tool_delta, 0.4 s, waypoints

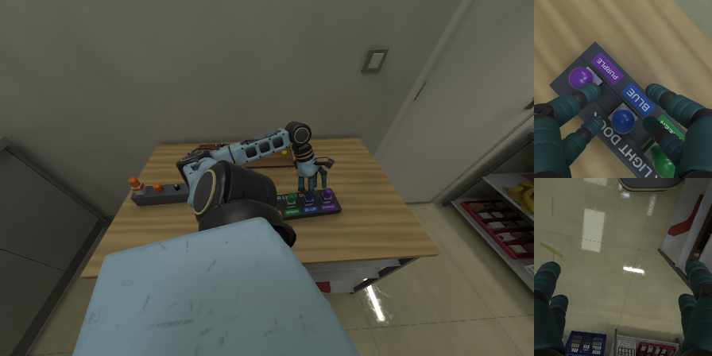R 395 344 -157, 0 100 0, -27 0 96, 112, tips 19 -66 131, 19 66 131, -19 66 131, -19 -66 131. L 175 499 403, 38 88 -28, -60 0 -80, 41, tips 19 28 131, 19 -28 131, -19 -28 131, -19 28 131. Base. Head 74 47. Camera 617, 0 74 68, 100 0 0

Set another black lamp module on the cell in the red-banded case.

R500500500500500500500 L481497472507501491486t500497499i500505499m500505499r500494499 B500500500 E499500
